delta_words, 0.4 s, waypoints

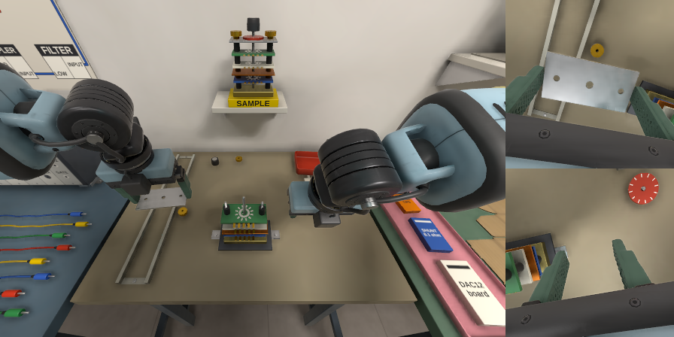R 120 339 225, 1 94 34, 100 -1 1, 53. L -202 316 255, -2 99 17, 99 0 13, 103. Base. Head 0 43. Camera 442, 0 68 73, 100 0 0

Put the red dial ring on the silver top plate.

R right 92 down 46 away 56 tipnear 10 open 9 L right 100 up 56 near 33 cw 4 close 10 B500500500 E500500
